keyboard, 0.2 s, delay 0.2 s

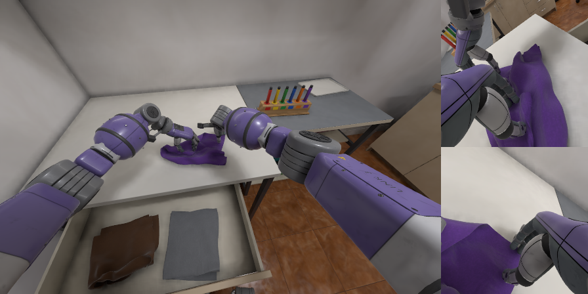R -7 512 514, 0 100 0, 1 0 100, 36, tips 15 21 124, 21 72 126, 4 73 126, -12 73 122. L -147 503 429, 0 100 0, -97 0 -26, 35, tips 15 -22 124, 21 -71 126, 4 -72 125, -12 -73 122. Base. Head 0 49. Camera 1330, 0 75 66, 100 0 0

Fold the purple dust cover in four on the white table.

L> w1
